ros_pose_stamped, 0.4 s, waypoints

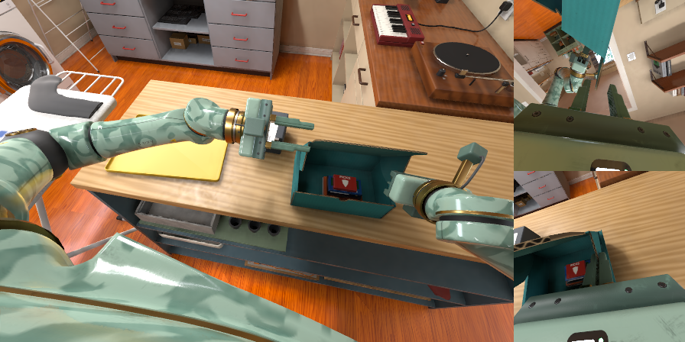R 485 -163 976, 75 15 -64, 16 -99 -4, 2. L 434 51 1065, 19 -98 -1, 78 14 61, 32. Base. Head 22 56. Camera 125 27 1383, 52 21 -83, 38 -93 0
right_pose: {position: {x: 0.4852, y: -0.1625, z: 0.9756}, orientation: {x: -0.903, y: -0.065, z: -0.421, w: 0.050}}
right_gripper: {position: 0.0021}
left_pose: {position: {x: 0.4339, y: 0.0513, z: 1.0654}, orientation: {x: 0.606, y: 0.373, z: -0.251, w: 0.656}}
left_gripper: {position: 0.0322}
base: {forward: 0.0000, left: 0.0000, turn_left: 0.000}
head: {pan: 0.386, tilt: 0.971}

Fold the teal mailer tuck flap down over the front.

right_pose: {position: {x: 0.4860, y: -0.1624, z: 0.9755}, orientation: {x: -0.903, y: -0.064, z: -0.423, w: 0.049}}
right_gripper: {position: 0.0040}
left_pose: {position: {x: 0.4383, y: 0.0279, z: 1.0646}, orientation: {x: 0.606, y: 0.373, z: -0.251, w: 0.656}}
